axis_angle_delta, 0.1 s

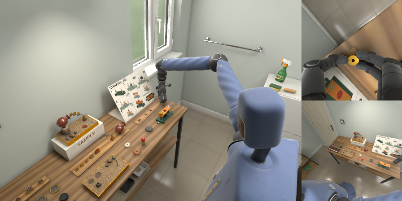R 816 -698 10, 0 0 -100, -75 66 0, 19, tips 0 -20 156, 15 20 158, -15 22 159. Base. Camera 120 515 995, 45 -68 -58, -83 -55 0

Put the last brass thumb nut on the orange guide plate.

position: 0.0 0.0 0.0; gripper: 0.4; thumb: 0.0 0.8 -0.3; index: 0.0 -0.7 -0.2; middle: 0.0 -0.8 -0.2
base: 0.0 0.0 0.0
